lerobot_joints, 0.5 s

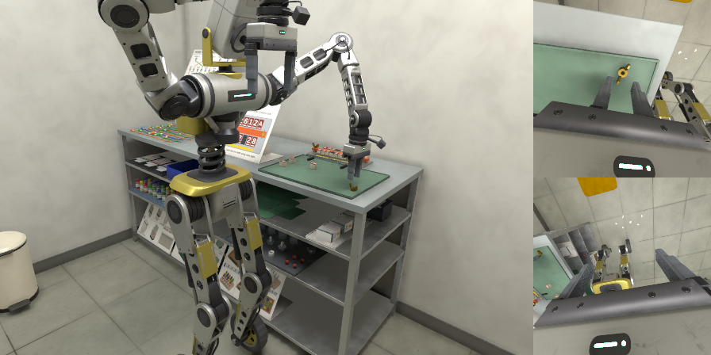R joints 148 39 -115 99 -45 98 -126, 365 -173 1267, 0 0 -100, 0 -100 0, 110. L joints -36 132 -8 119 -73 33 24, 327 374 919, -1 0 -100, -13 -99 0, 33. Torso joints 463. Base. Camera 839 -754 1326, -60 73 -34, 76 64 2
{"right_j1.pos": 147.9, "right_j2.pos": 38.5, "right_j3.pos": -114.6, "right_j4.pos": 99.2, "right_j5.pos": -45.4, "right_j6.pos": 98.5, "right_j7.pos": -125.9, "right_grip.pos": 100, "left_j1.pos": -35.7, "left_j2.pos": 132.5, "left_j3.pos": -7.6, "left_j4.pos": 119.5, "left_j5.pos": -72.7, "left_j6.pos": 32.9, "left_j7.pos": 24.0, "left_grip.pos": 30, "t1.pos": 463.4, "forward.pos": 0.0, "left.pos": 0.0, "turn_left.pos": 0.0}

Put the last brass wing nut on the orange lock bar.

{"right_j1.pos": 147.8, "right_j2.pos": 38.6, "right_j3.pos": -114.7, "right_j4.pos": 99.3, "right_j5.pos": -45.4, "right_j6.pos": 98.4, "right_j7.pos": -125.9, "right_grip.pos": 100, "left_j1.pos": -39.7, "left_j2.pos": 132.3, "left_j3.pos": -5.9, "left_j4.pos": 118.2, "left_j5.pos": -75.6, "left_j6.pos": 31.1, "left_j7.pos": 26.8, "left_grip.pos": 30, "t1.pos": 464.4, "forward.pos": -0.1, "left.pos": 0.0, "turn_left.pos": 0.0}
